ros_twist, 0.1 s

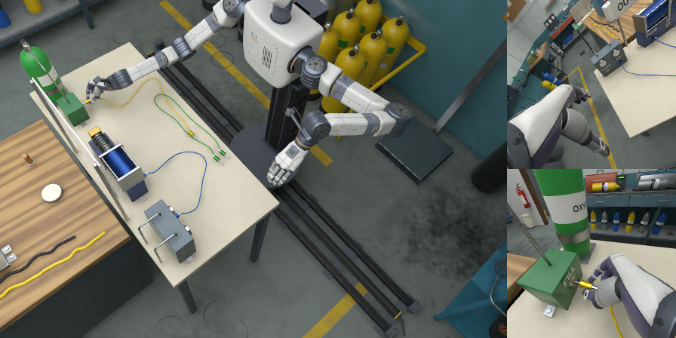R 719 -469 53, 64 0 -76, -1 -100 0, 5, tips 17 33 124, 15 61 125, 7 46 62, -10 43 56, -22 42 51. L 400 419 318, 0 0 -100, -100 0 0, 96, tips 15 12 123, 21 -106 124, 4 -106 125, -13 -107 122, -28 -104 102. Base. Camera 970 803 1567, -35 -32 -88, -75 65 6

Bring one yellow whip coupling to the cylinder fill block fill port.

right_twist: {linear: {x: 0.000, y: 0.000, z: 0.000}, angular: {x: 0.00, y: 0.00, z: 0.00}}
right_gripper: {position: 0.000}
right_thumb: {thumb_x: -0.002, thumb_y: 0.027, thumb_z: -0.014}
right_index: {index_x: 0.009, index_y: -0.036, index_z: -0.019}
right_middle: {middle_x: 0.000, middle_y: 0.000, middle_z: 0.000}
right_ring: {ring_x: 0.000, ring_y: 0.000, ring_z: 0.000}
right_little: {little_x: 0.000, little_y: 0.000, little_z: 0.000}
left_twist: {linear: {x: 0.000, y: 0.000, z: 0.000}, angular: {x: 0.00, y: 0.00, z: 0.00}}
left_gripper: {position: 0.096}
left_thumb: {thumb_x: 0.000, thumb_y: 0.000, thumb_z: 0.000}
left_index: {index_x: 0.000, index_y: 0.000, index_z: 0.000}
left_middle: {middle_x: 0.000, middle_y: 0.000, middle_z: 0.000}
left_ring: {ring_x: 0.000, ring_y: 0.000, ring_z: 0.000}
left_little: {little_x: 0.000, little_y: 0.000, little_z: 0.000}
cmd_vel: {linear: {x: 0.000, y: 0.000}, angular: {z: 0.00}}
